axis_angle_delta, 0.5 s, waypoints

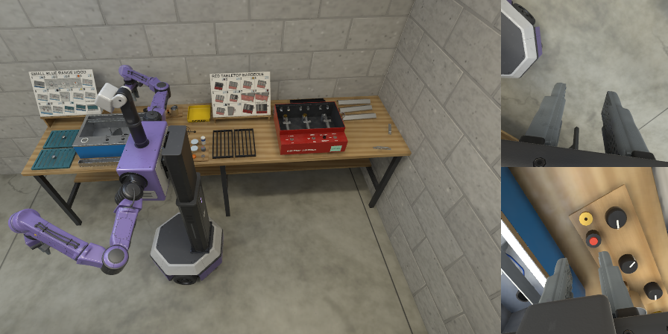R 346 -734 187, 0 0 -100, -20 -98 0, 31. L 339 461 316, 0 0 -100, 82 58 0, 40. Base. Camera -469 1010 1445, 0 -66 -76, -100 0 0

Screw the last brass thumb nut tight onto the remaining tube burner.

right position: 1.9 -0.8 -10.4; rotation: 0.01 -0.01 1.00 9.7; gripper: 3.6
left position: 0.1 0.0 0.0; rotation: 0.14 0.88 0.46 0.1
